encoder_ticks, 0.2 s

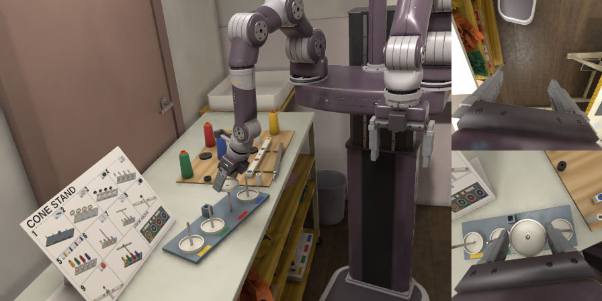R joints 12 37 49 90 -91 30 -8, 354 -363 132, -4 -50 -87, -100 7 1, 74. L joints -1 25 10 102 0 43 1, 458 181 347, 0 0 -100, 0 100 0, 94. Torso joints 889. Base. Camera 1331 353 795, -74 -53 -42, -52 84 -13
2184,2471,2609,3073,1008,2384,1963,74,2036,2335,2160,3212,2047,2533,2061,94,889,0,0,2048

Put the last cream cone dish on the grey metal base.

2184,2493,2615,3049,1000,2384,1972,72,2036,2335,2160,3212,2047,2533,2061,94,889,0,0,2048
